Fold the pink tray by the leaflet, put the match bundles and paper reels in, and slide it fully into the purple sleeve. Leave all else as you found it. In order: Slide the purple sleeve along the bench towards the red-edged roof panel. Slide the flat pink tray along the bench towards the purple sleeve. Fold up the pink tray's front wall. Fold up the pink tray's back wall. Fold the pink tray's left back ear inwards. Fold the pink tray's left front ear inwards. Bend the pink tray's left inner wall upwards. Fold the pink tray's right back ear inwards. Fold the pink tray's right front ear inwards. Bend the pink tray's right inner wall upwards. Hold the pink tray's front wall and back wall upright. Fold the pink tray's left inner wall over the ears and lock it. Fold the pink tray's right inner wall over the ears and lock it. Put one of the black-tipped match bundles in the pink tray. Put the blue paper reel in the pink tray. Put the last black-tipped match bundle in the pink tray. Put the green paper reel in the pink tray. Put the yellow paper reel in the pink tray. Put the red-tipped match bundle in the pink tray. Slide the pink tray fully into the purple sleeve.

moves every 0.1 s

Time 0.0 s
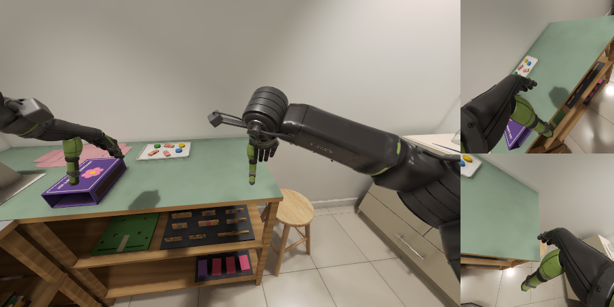C530 R518568341501600500527500596096t515488623i521606624m504606625r487607622l472604602e580540287 L416558329499600500472500404096t515512623i521394624m504394625r487393622l472396602e372560265 E515530

R501499499 L501499499
E490509
E469530
E447552
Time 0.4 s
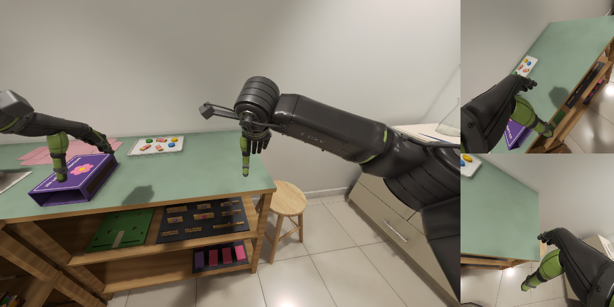C534 R510566343501600500520500598096t515488623i521606624m504606625r487607622l472604602e576539293 L409556324500600500479500402096t515512623i521394624m504394625r487393622l472396602e369558256 E511534

E439559
E453545
hold
hold
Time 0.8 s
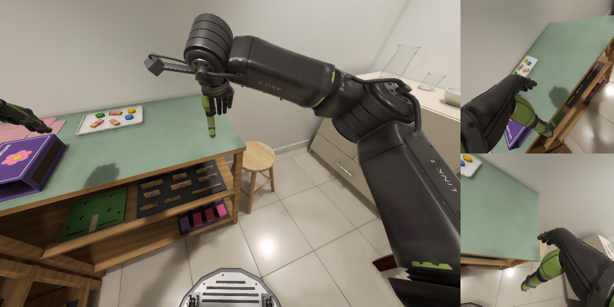C545 R487562344501600500501500600096t515488623i521606624m504606625r487607622l472604602e561534308 L392552306500600500498500400096t515512623i521394624m504394625r487393622l472396602e366554233 E500545

hold
hold
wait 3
E513500
E540498
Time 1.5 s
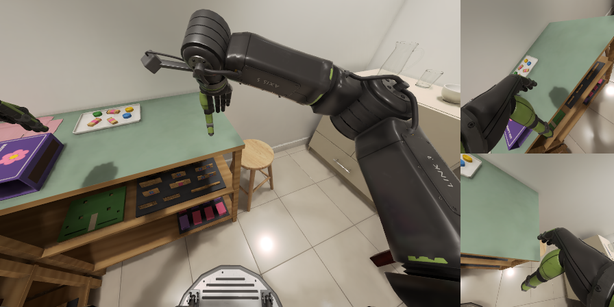C545 R488562344501600500501500600096t515488623i521606624m504606625r487607622l472604602e562534308 L393552307500600500497500400096t515512623i521394624m504394625r487393622l472396602e366554234 E501545

E574496
E604493
E623492
E626492
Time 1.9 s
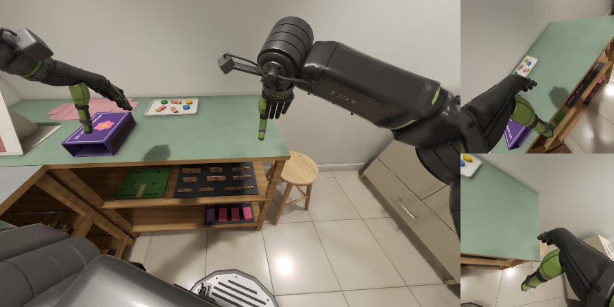C544 R533562340501600500539500592096t515488623i521606624m504606625r487607622l472604602e587535278 L431552341499600500460500408096t515512623i521394624m504394625r487393622l472396602e378554283 E523544

E613493
E585495
hold
hold
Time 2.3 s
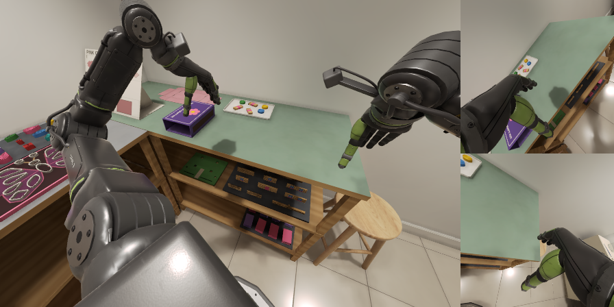C542 R575563317500600499572500569096t515488623i521606624m504606625r487607622l472604602e601535238 L482553359499600500427500432096t515512623i521394624m504394625r487393622l472396602e411555327 E546542

hold
hold
hold
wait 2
E496500
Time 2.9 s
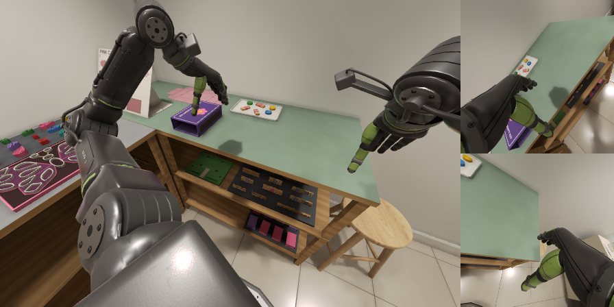C542 R577563315500600499574500567096t515488623i521606624m504606625r487607622l472604602e601535236 L485553359499600500425500434096t515512623i521394624m504394625r487393622l472396602e413555329 E548542

E478501
E447503
E414505
E387507
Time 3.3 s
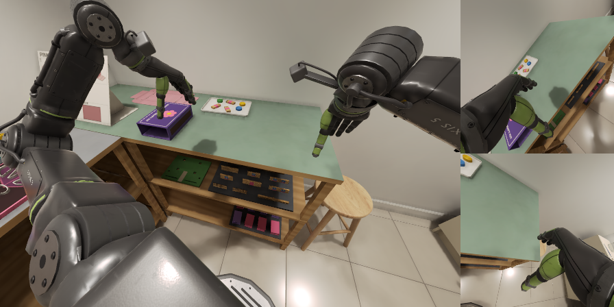C543 R554562331501600499556500583096t515488623i521606624m504606625r487607622l472604602e596535260 L454552352499600500443500418096t515512623i521394624m504394625r487393622l472396602e391554305 E534543

E374508
E378508
E397507
E430504
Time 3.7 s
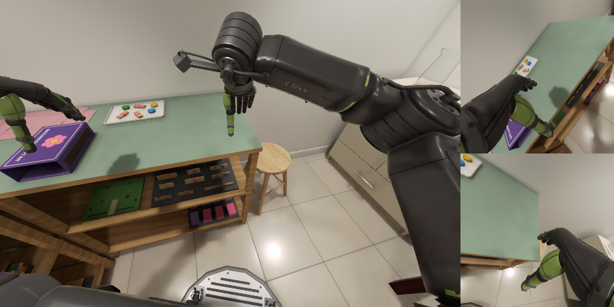C545 R497562345501600500509500600096t515488623i521606624m504606625r487607622l472604602e567534303 L399552315500600500490500401096t515512623i521394624m504394625r487393622l472396602e367554244 E505545

hold
hold
hold
hold
hold
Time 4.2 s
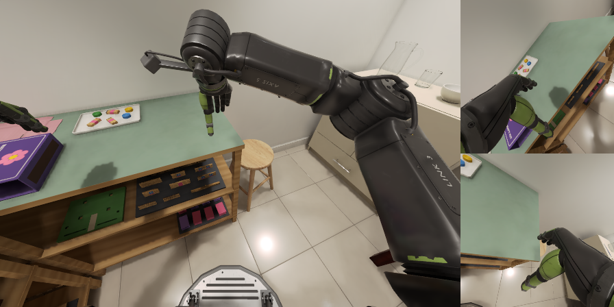C545 R486562344501600500500500600096t515488623i521606624m504606625r487607622l472604602e561534309 L392552306500600500499500400096t515512623i521394624m504394625r487393622l472396602e366554232 E500545

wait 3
L502499500
L504499501500501500500
L505499503500502500500
L507499504500503500500
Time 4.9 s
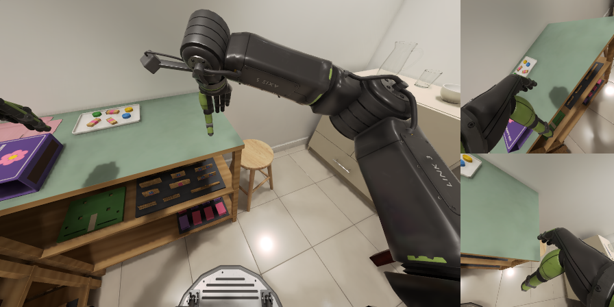C545 R486562344501600500500500600096t515488623i521606624m504606625r487607622l472604602e561534309 L393552307500600500497500400096t515512623i521394624m504394625r487393622l472396602e366553233 E500545

L508498505500503500500
L509498505500503500500
L511499505500504501500
L512499506500504501500
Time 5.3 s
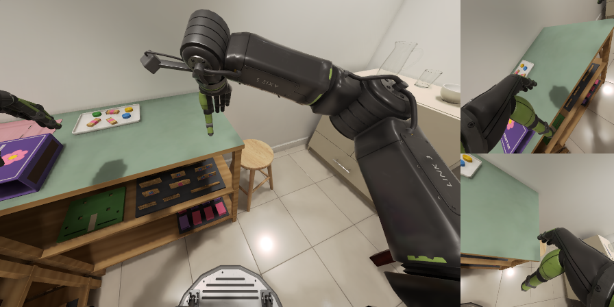C545 R486562344501600500500500600096t515488623i521606624m504606625r487607622l472604602e561534309 L397552309499600499491499400096t515512623i521394624m504394625r487393622l472396602e366551235 E500545

L512498506500504501500
L512497506500504501500
L512497506500504501500
L511497505500504502500e501493505
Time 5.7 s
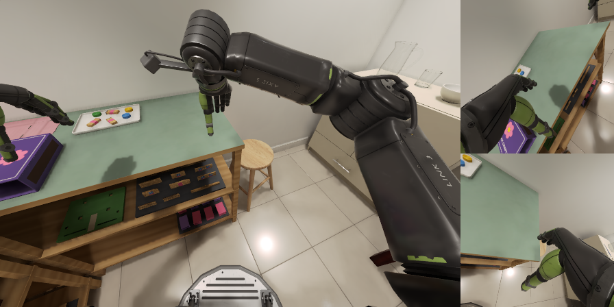C545 R486562344501600500500500600096t515488623i521606624m504606625r487607622l472604602e561534309 L402551312497600499485499401096t515512623i521394624m504394625r487393622l472396602e366549238 E500545

L510497504500504502500
Re499499499 L509497503500503502500e501485496
L507497502500502502500e502482493
L505495501500501502500e502480490
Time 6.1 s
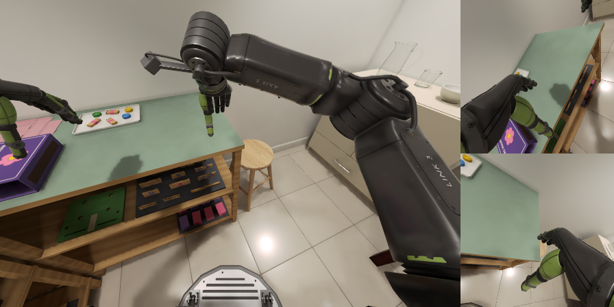C545 R486562344501600500500500600096t515488623i521606624m504606625r487607622l472604602e561534309 L405551314495600499481498402096t515512623i521394624m504394625r487393622l472396602e366545239 E500545

L502495499500500503500e503477487
L499495498500499503500e503478485
L496496496500498502500e503482484
L494497496500497501500e502488485
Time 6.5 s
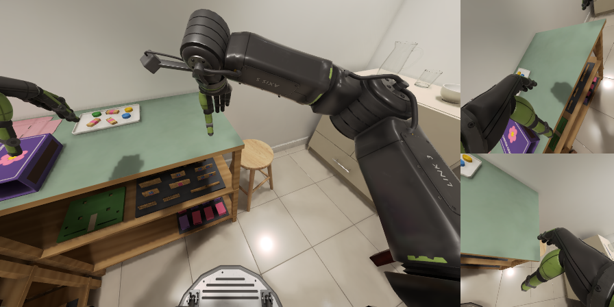C545 R486562344501600500500500600096t515488623i521606624m504606625r487607622l472604602e561534309 L404549313492600499483497402096t515512623i521394624m504394625r487393622l472396602e367537234 E500545

L493499495500497500500e502493487
L492500495500497500500e502494487
L491500494500496500500e502495485
L490499493500496499500e502496485
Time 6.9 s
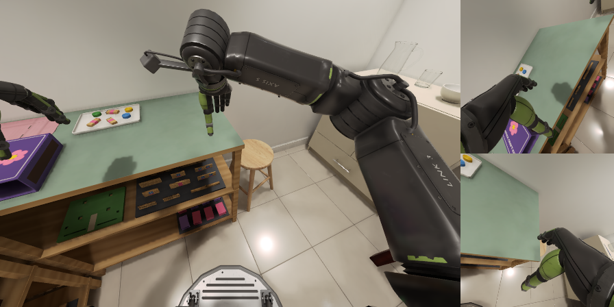C545 R486561344501600500500500600096t515488623i521606624m504606625r487607622l472604602e561534309 L399550311493600498488497401096t515512623i521394624m504394625r487393622l472396602e368533228 E500545

L490500493501496498500e502499486
L490500494501496498500e501501485
L491501493500496498500e501502487
L492501494500496498500e501502488
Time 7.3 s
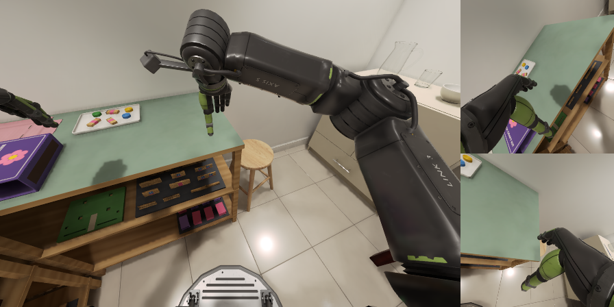C545 R486562344501600500500500600096t515488623i521606624m504606625r487607622l472604602e561534309 L395551308496600498494498400096t515512623i521394624m504394625r487393622l472396602e369533222 E500545

L493501495501497498500e502500488
L494501495501497499500e502500489
L495501495500498499500e501502492
L496501497500498499500e500503495
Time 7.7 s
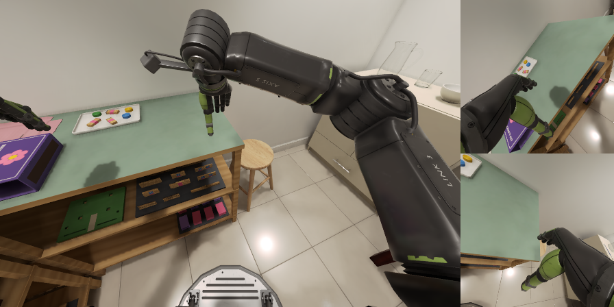C545 R486562344501600500500500600096t515488623i521606624m504606625r487607622l472604602e561534309 L392551306499600499497499400096t515512623i521394624m504394625r487393622l472396602e370534218 E500545

L498500498
L500499499
L501499499500500500500
hold
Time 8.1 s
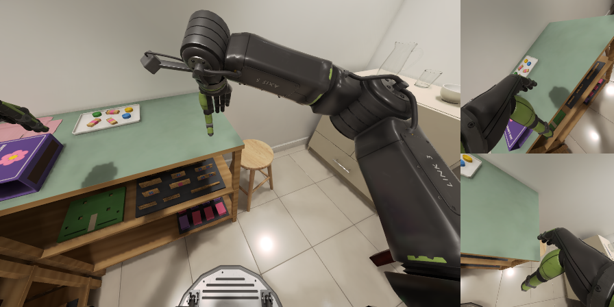C545 R486562344501600500500500600096t515488623i521606624m504606625r487607622l472604602e561534309 L391552306499600499499499400096t515512623i521394624m504394625r487393622l472396602e370534217 E500545

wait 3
L501498500
L502497500
hold
hold
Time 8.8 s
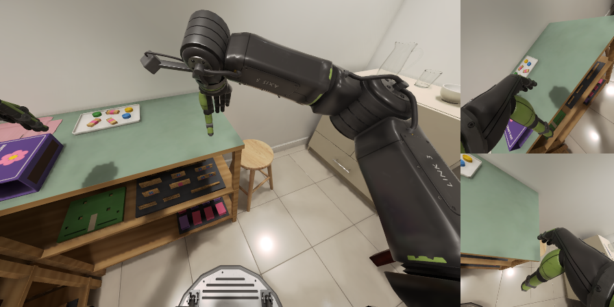C545 R486562344501600500500500600096t515488623i521606624m504606625r487607622l472604602e561534309 L392552306499600499499499400096t515512623i521394624m504394625r487393622l472396602e370534217 E500545

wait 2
R500501498499500501500
R500502497498499501500
R499504495496499502500e501500500
R499506493495499503500e503498499
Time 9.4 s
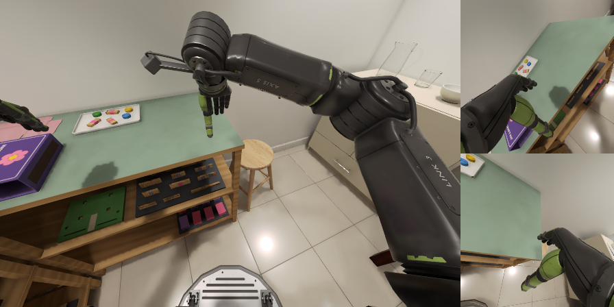C545 R486563343499600496499504600096t515488623i521606624m504606625r487607622l472604602e561535309 L392552306499600499499499400096t515512623i521394624m504394625r487393622l472396602e370534217 E500545

R499507491493498503500e504499499
R498508489491498504500e503501500
R497509487490499505500e504500500
R496511485489499506500e507499499
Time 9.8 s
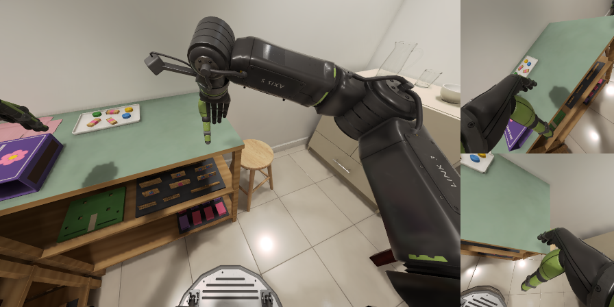C545 R484567338493598484496516599096t515488623i521606624m504606625r487607622l472604602e563534309 L392552306499600499499499400096t515512623i521394624m504394625r487393622l472396602e370534217 E500545

R496510482487498507500e507500499
R496509480485499508500e508500499
R495508478484500509500e508500499
R495507476482501510500e508501499
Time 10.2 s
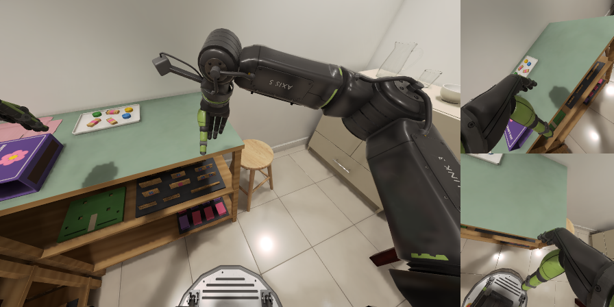C545 R481571328482591463492536593096t515488623i521606624m504606625r487607622l472604602e567534308 L392552306499600499499499400096t515512623i521394624m504394625r487393622l472396602e370534217 E500545

R495505474480502510500e510500498 L501499499
R494501473479503511500e510499498
R494497473478504512500e511500498
R493494473476506512500e511502498
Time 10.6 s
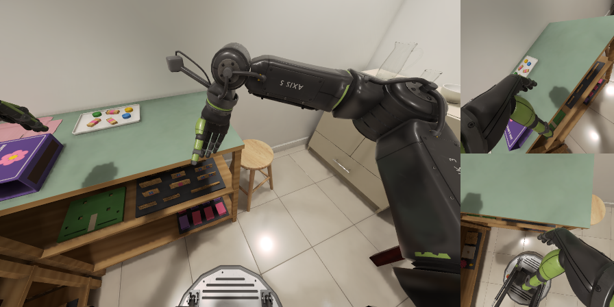C545 R478572316466571438488562578096t515488623i521606624m504606625r487607622l472604602e572535307 L392552306499600499499499400096t515512623i521394624m504394625r487393622l472396602e370534217 E500545

R493490475474508512500e512501497
R493485478473509513500e512501497
R493480482472511513500e514500496
R494477486470513513500e514500496
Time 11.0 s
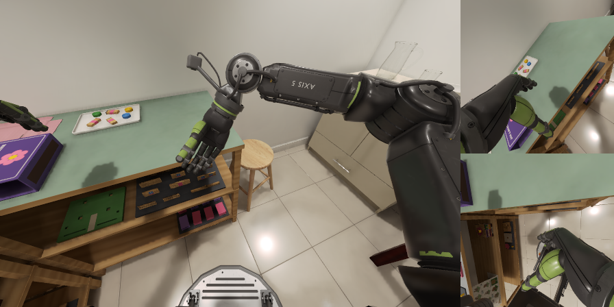C545 R473564305446533423483585549096t515488623i521606624m504606625r487607622l472604602e578535306 L392551306499600499499499400096t515512623i521394624m504394625r487393622l472396602e370534217 E500545

R494473492469515513500e513501496
R493469500468517513500e513502496
R492465508467519513500e512502496
R491460517465521513500e510504497
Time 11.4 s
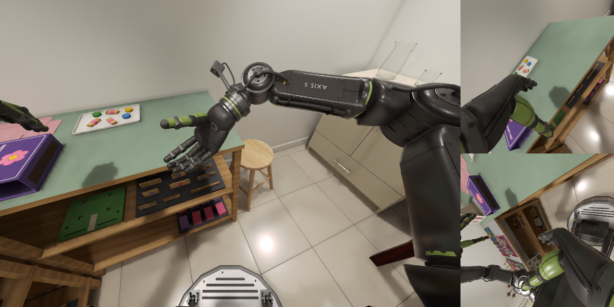C545 R468549306425485436472595511096t515488623i521606624m504606625r487607622l472604602e584535304 L392552306499600499499499400096t515512623i521394624m504394625r487393622l472396602e370534217 E500545

R490456526462523513500e507504498
R490453535459524514500e504503499
R492454543457525514500e502504500
R497460548455525513500e500505501
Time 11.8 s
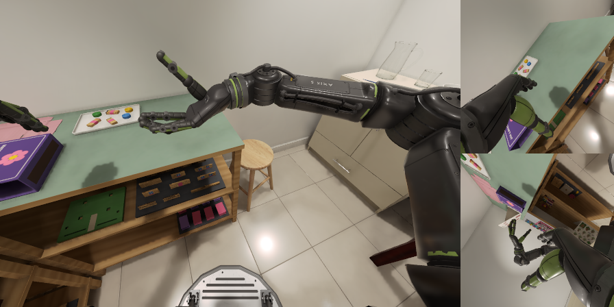C545 R463528323417445489450581469096t515488623i521606624m504606625r487607622l472604602e586537303 L392552306499600499499499400096t515512623i521394624m504394625r487393622l472396602e370534217 E500545

R503469551453523511500e500505501
R508481552451521510500e500505501
R511493550450519509500e500505501
R512505545450517508500e499507502
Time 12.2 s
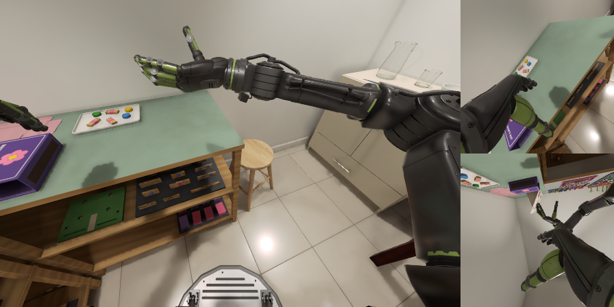C545 R466520348433451556426538445096t515488623i521606624m504606625r487607622l472604602e586538303 L392551306499600499499499400096t515512623i521394624m504394625r487393622l472396602e370534217 E500545

R513515538450515507500
R513524530450514506500
R513529521451513504500e500505501
R514533513452511503500e500505501
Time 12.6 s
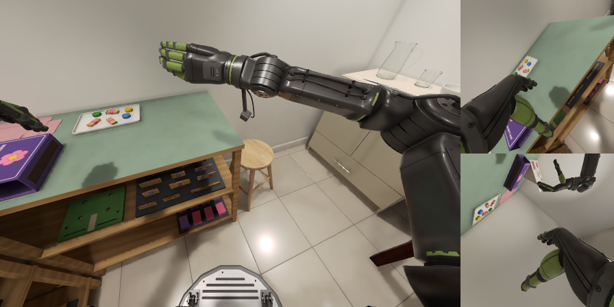C545 R473532363453504588412490453096t515488623i521606624m504606625r487607622l472604602e586540304 L392552306499600499499499400096t515512623i521394624m504394625r487393622l472396602e370534217 E500545

R516535507452511501500e499503501
R519532504455512499500e500501500
R522525501461512498500e500500500
R525518501467513496500e500499500
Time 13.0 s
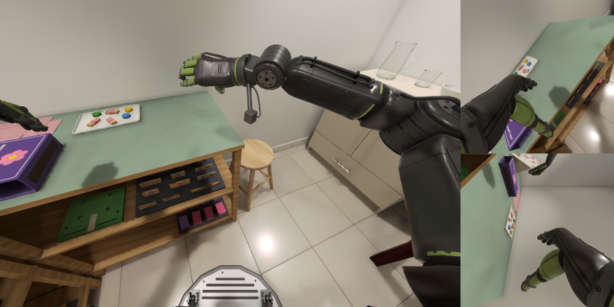C545 R481548365468560574406468485096t515488623i521606624m504606625r487607622l472604602e587541304 L392551306499600499499499400096t515512623i521394624m504394625r487393622l472396602e370534217 E500545

R526513500471512495500e499497500
R526509498475511495500e500496499
R526506496477511495500e500496499
R525504494479510495500e500495499
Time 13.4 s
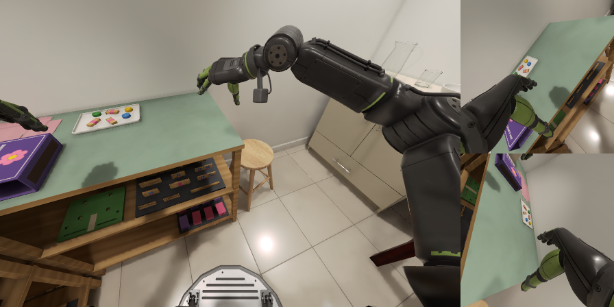C545 R493554363484586548404475514096t515488623i521606624m504606625r487607622l472604602e587540303 L392551306499600499499499400096t515512623i521394624m504394625r487393622l472396602e370534217 E500545

R523502492481508496500e501497499
R521501490482507496500e499496500
R519501489483506496500e499497500
R516499489485505497500e499498500
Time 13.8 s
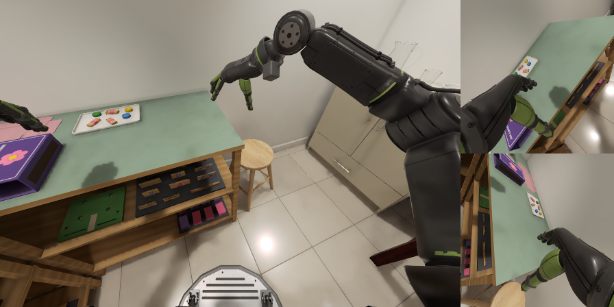C545 R501555359493596526405485529096t515488623i521606624m504606625r487607622l472604602e587539303 L391552306499600499499499400096t515512623i521394624m504394625r487393622l472396602e369534217 E500545

R515498490487504497500e499498500
R513498490489503497500e499498500
R511498491491503498500
R509498492493502498500
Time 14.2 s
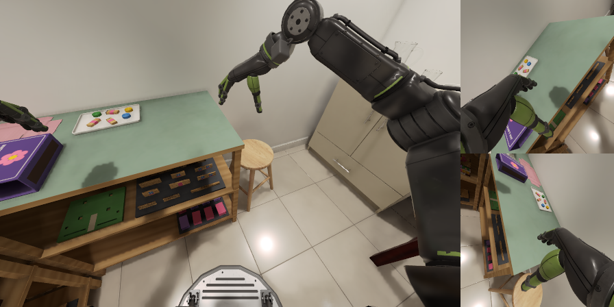C545 R507555353498600508407496536096t515488623i521606624m504606625r487607622l472604602e588538303 L391552306499600499499499400096t515512623i521394624m504394625r487393622l472396602e369535217 E500545

R507498494495502499500
R505498496496501499500
hold
hold
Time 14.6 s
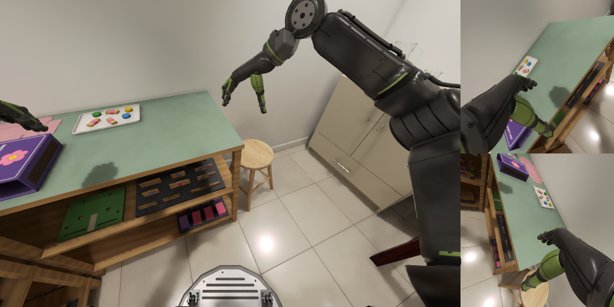C545 R510555351500600500408500538096t515488623i521606624m504606625r487607622l472604602e588537302 L391552306499600499499499400096t515512623i521394624m504394625r487393622l472396602e369535217 E500545

R501499499
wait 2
R502498499
hold
R502499499
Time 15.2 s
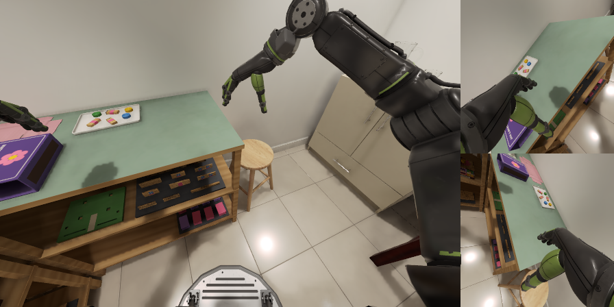C545 R510554351500600500408500538096t515488623i521606624m504606625r487607622l472604602e588537302 L391552306499600499499499400096t515512623i521394624m504394625r487393622l472396602e369535217 E500545

hold
hold
B500501501
B502505507
B506512517
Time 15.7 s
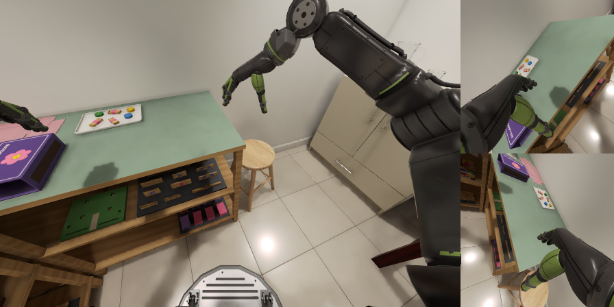C545 R510554351500600500408500538096t515488623i521606624m504606625r487607622l472604602e588537302 L391551306499600499499499400096t515512623i521394624m504394625r487393622l472396602e369535218 E500545

B510521529
B513530540
B516537549
B518543557
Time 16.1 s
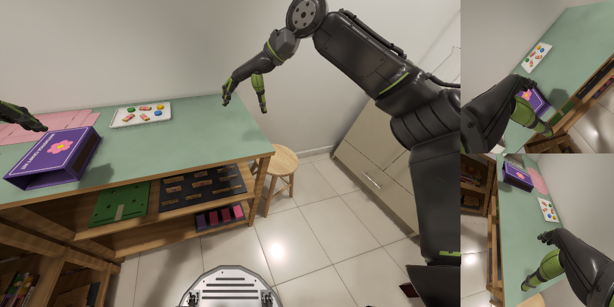C545 R510554351500600500408500538096t515488623i521606624m504606625r487607622l472604602e591537299 L391551306499600499499499400096t515512623i521394624m504394625r487393622l472396602e371535218 E500545

B519549565
B521553571
B522555575
B522557576
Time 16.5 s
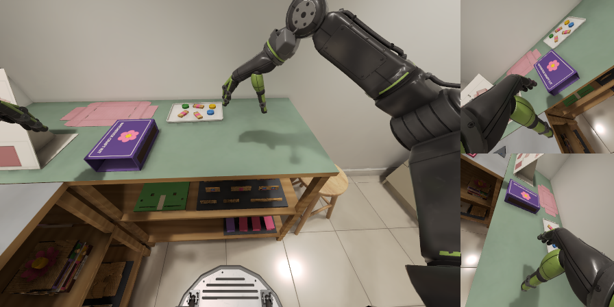C545 R510554351500600500408500538096t515488623i521606624m504606625r487607622l472604602e593537298 L391552306499600499499499400096t515512623i521394624m504394625r487393622l472396602e372534219 E500545

B522558576
B522557575
B521554573
B520550567
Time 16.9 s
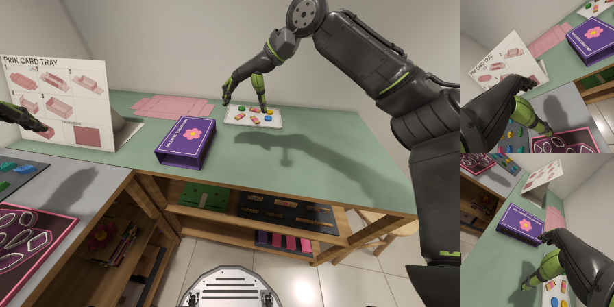C545 R510554351501600500408500538096t515488623i521606624m504606625r487607622l472604602e593537298 L392552306500600499499499400096t515512623i521394624m504394625r487393622l472396602e373534218 E500545

B518545560
B516539553
B513532544
B511524533
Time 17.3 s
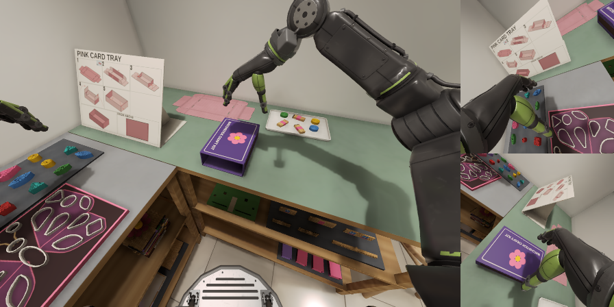C545 R511554351501600500408500538096t515488623i521606624m504606625r487607622l472604602e591537300 L392552306500600499499499400096t515512623i521394624m504394625r487393622l472396602e372534217 E500545

B507515521
B503507510
hold
hold
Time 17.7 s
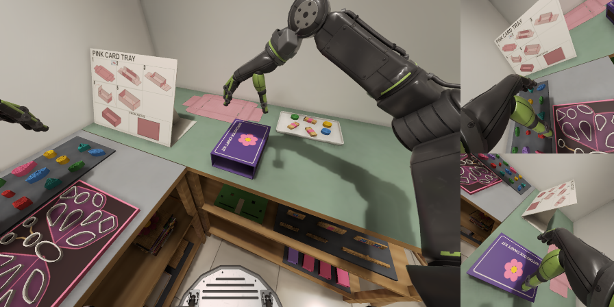C545 R511554351500600500408500538096t515488623i521606624m504606625r487607622l472604602e589537302 L392551306499600499498499400096t515512623i521394624m504394625r487393622l472396602e370534217 E500545

hold
hold
hold
hold
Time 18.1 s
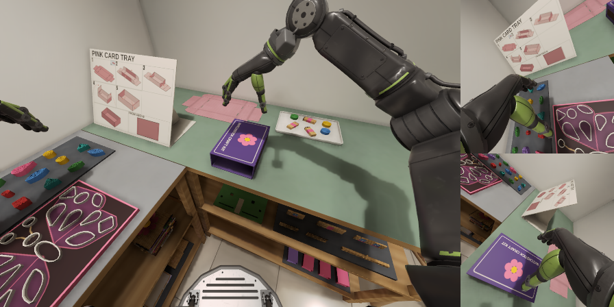C545 R510554351500600500408500538096t515488623i521606624m504606625r487607622l472604602e588537302 L391552306499600499499499400096t515512623i521394624m504394625r487393622l472396602e370535217 E500545

hold
hold
hold
R501510500
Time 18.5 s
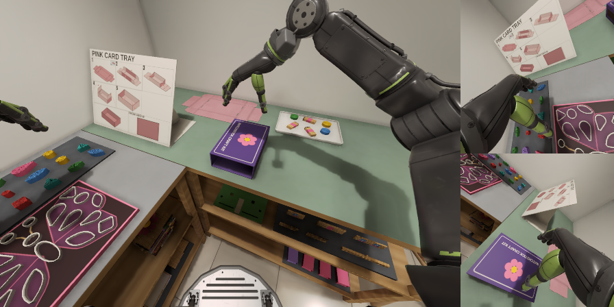C545 R510555351500600500408500538096t515488623i521606624m504606625r487607622l472604602e588537302 L391552306499600499499499400096t515512623i521394624m504394625r487393622l472396602e369535217 E500545

R502522500
R503535501
R503541501
R503539501
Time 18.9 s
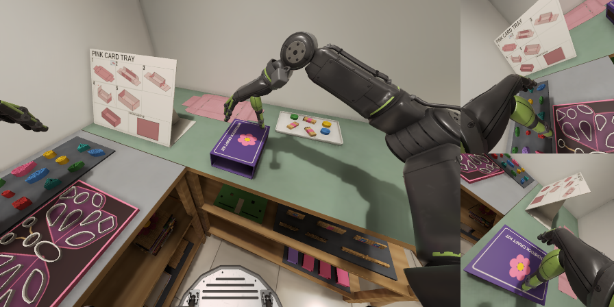C545 R511568351500600500408500538096t515488623i521606624m504606625r487607622l472604602e591545302 L391552306499600499499499400096t515512623i521394624m504394625r487393622l472396602e369535217 E500545

R502531501500501501500e508514497
R501516500
R501504499500500500500
hold
hold
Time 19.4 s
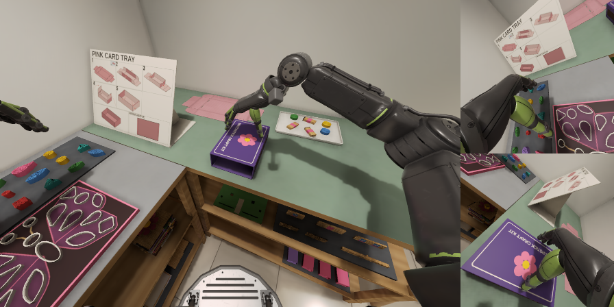C545 R511577352500600500408500539096t515488623i521606624m504606625r487607622l472604602e593549301 L391552306499600499499499400096t515512623i521394624m504394625r487393622l472396602e370535217 E500545

R501499500
Rt500497499i500504498m500502499
Rt500489495i500512494m500508496r500505498l500502499
Rt500482489i500521487m500512492r500511494l499507495
Rt499481486i500521485m500519486r500520487l498515488
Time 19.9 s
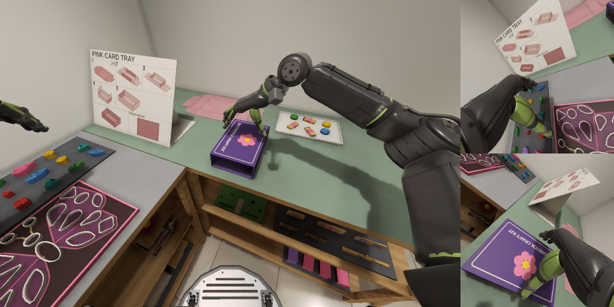C545 R511577352500600500408500539096t515474616i521618618m504616620r487614618l471608600e593549301 L391552306499600499499499400096t515512623i521394624m504394625r487393622l472396602e369535217 E500545

Rt500486488i500515488m500513489r500515488l498516485
Ri500508492m500510492
Rt500497497i500503496m500506496r500506494
Rt500499499i500501498r500505496
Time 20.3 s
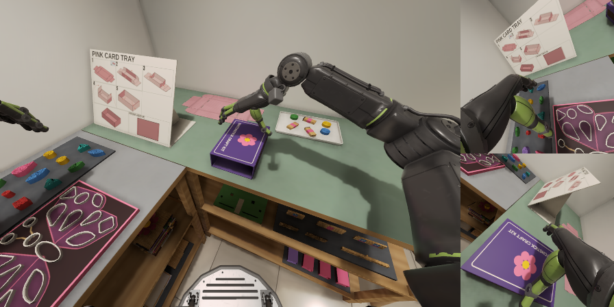C545 R511577352500600500408500539096t515464607i521630608m504629609r487628606l470620589e593549301 L391552306499600499499499400096t515512623i521394624m504394625r487393622l472396602e369535217 E500545

R501501500l499503496
R500510500
R500521501
R500526501l499503496
